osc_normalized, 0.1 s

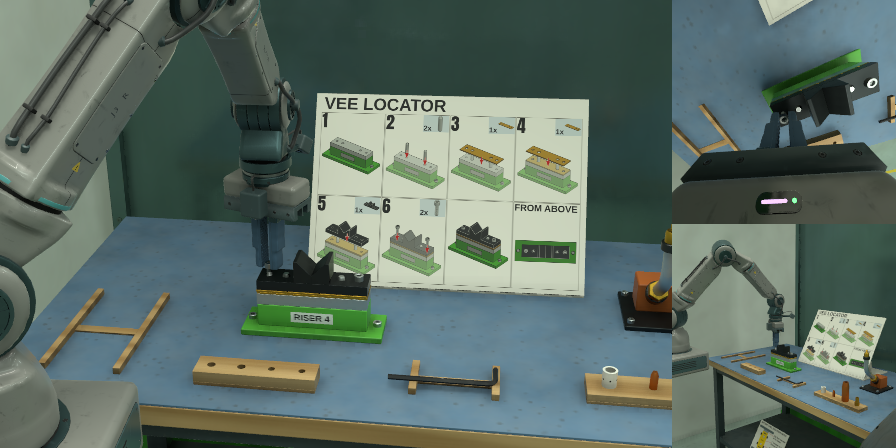R 494 -234 105, -1 0 -100, -39 -92 0, 12. Base. Camera -792 -426 716, 92 7 -40, 7 -100 -1

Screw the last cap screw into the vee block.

[-0.001, 0.000, -0.014, 0.000, 0.000, 0.000, 1.00, 0.000, 0.000, 0.000]
